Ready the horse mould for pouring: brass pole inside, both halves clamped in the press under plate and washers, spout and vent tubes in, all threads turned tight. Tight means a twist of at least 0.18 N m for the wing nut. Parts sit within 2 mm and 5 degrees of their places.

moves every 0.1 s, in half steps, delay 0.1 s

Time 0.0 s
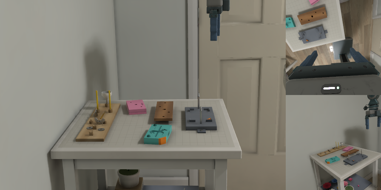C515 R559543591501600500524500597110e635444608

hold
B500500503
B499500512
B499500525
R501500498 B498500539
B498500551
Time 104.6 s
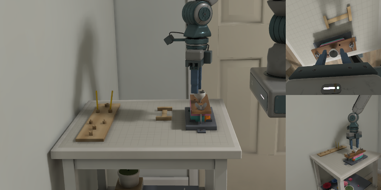C515 R535575556500600500529500596044e587451583

R371488533
R371492533
R371496533
R371498533
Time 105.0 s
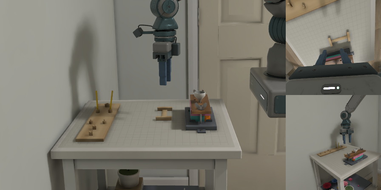C515 R512572562500600500529500596044e576456583

R370502532
R372502532
R375504531502500501500
R381506529
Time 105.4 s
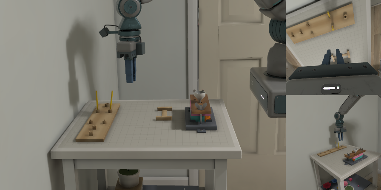C515 R482573570500600499529500596017e556472585

R400508524
R422508519
R446508512
R468510507
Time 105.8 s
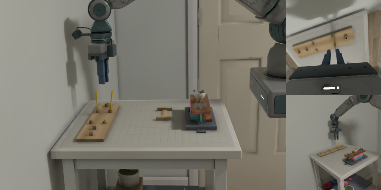C515 R464574574501600500529500596017e546484586

R486506504
hold
hold
hold
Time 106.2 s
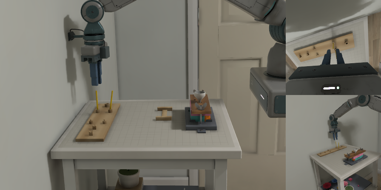C515 R460575575500600500529500596017e543488587

R498512499
R498524499
R497538501
R497540501
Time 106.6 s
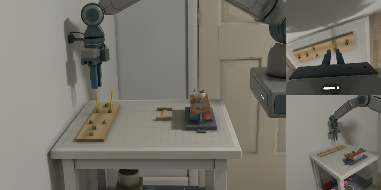C515 R460579575500600500529500596017e542489587

R500534500
R500522500
hold
R500502500
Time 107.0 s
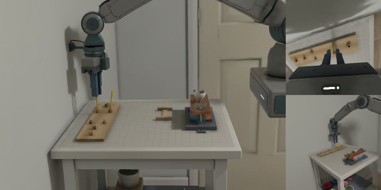C515 R460585575500600500529500596017e541492586

R500500500500500500489
hold
hold
hold
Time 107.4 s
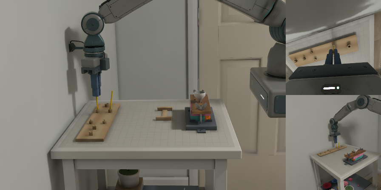C515 R460585575500600500529500596004e541492586

hold
hold
R500486500
R500468500
R504436500
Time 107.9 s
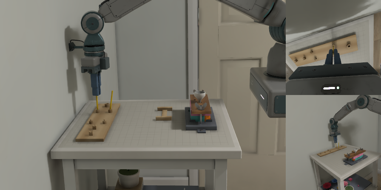C515 R460583575500600500529500596004e541492586

R513412498500498500500
R541402494500496500500
R572408489500492500500
R600426484500492500500
